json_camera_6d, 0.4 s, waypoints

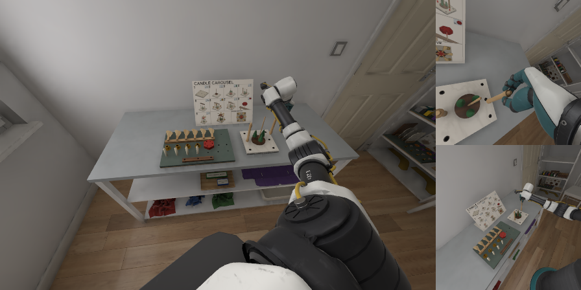R 326 -164 812, -2 69 72, 62 -56 55, 10, tips 14 34 124, 24 60 125, 6 60 124, -10 42 56, -22 42 51. Base. Head -36 45. Camera 683, 1 -69 -72
{"arm": {"position": [0.326, -0.164, 0.812], "rotation": [-0.786, -0.458, 0.414, 0.617, -0.558, 0.555], "gripper": 0.010, "thumb": [0.014, 0.034, 0.124], "index": [0.024, 0.060, 0.125], "middle": [0.006, 0.060, 0.124], "ring": [-0.010, 0.042, 0.056], "little": [-0.022, 0.042, 0.051]}, "base": [0.000, 0.000, 0.000], "head": [-0.626, 0.779]}

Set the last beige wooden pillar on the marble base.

{"arm": {"position": [0.338, -0.144, 0.851], "rotation": [-0.785, -0.455, 0.420, 0.619, -0.562, 0.548], "gripper": 0.000, "thumb": [0.016, 0.042, 0.121], "index": [0.023, 0.055, 0.124], "middle": [0.006, 0.057, 0.123], "ring": [-0.009, 0.041, 0.057], "little": [-0.022, 0.042, 0.051]}, "base": [0.000, 0.001, 0.000], "head": [-0.625, 0.778]}
